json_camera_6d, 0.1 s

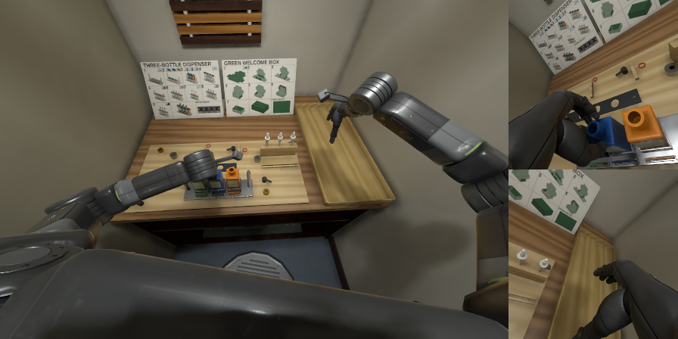R 278 -148 610, 0 57 82, 20 -81 56, 96, tips 15 -12 123, 21 106 124, 4 106 125, -13 107 122, -28 104 102. L -158 10 653, 0 55 84, 35 78 -51, 36, tips 15 -22 124, 24 -73 125, 6 -73 126, -10 -41 60, -21 -39 53. Base. Camera 690, 0 -57 -82
{"right": {"position": [0.278, -0.148, 0.610], "rotation": [-0.980, -0.162, 0.115, 0.199, -0.806, 0.558], "gripper": 0.096, "thumb": [0.015, -0.012, 0.123], "index": [0.021, 0.106, 0.124], "middle": [0.004, 0.106, 0.125], "ring": [-0.013, 0.107, 0.122], "little": [-0.028, 0.104, 0.102]}, "left": {"position": [-0.158, 0.010, 0.653], "rotation": [0.937, -0.293, 0.190, 0.349, 0.785, -0.512], "gripper": 0.036, "thumb": [0.015, -0.022, 0.124], "index": [0.024, -0.073, 0.125], "middle": [0.006, -0.073, 0.126], "ring": [-0.010, -0.041, 0.060], "little": [-0.021, -0.039, 0.053]}, "base": [0.000, 0.000, 0.000]}

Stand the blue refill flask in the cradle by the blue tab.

{"right": {"position": [0.278, -0.148, 0.610], "rotation": [-0.980, -0.163, 0.115, 0.199, -0.806, 0.557], "gripper": 0.096, "thumb": [0.015, -0.012, 0.123], "index": [0.021, 0.106, 0.124], "middle": [0.004, 0.106, 0.125], "ring": [-0.013, 0.107, 0.122], "little": [-0.028, 0.104, 0.102]}, "left": {"position": [-0.158, 0.010, 0.653], "rotation": [0.936, -0.295, 0.190, 0.351, 0.785, -0.510], "gripper": 0.040, "thumb": [0.015, -0.019, 0.124], "index": [0.024, -0.074, 0.125], "middle": [0.006, -0.074, 0.126], "ring": [-0.010, -0.041, 0.063], "little": [-0.021, -0.039, 0.056]}, "base": [0.000, 0.000, 0.000]}
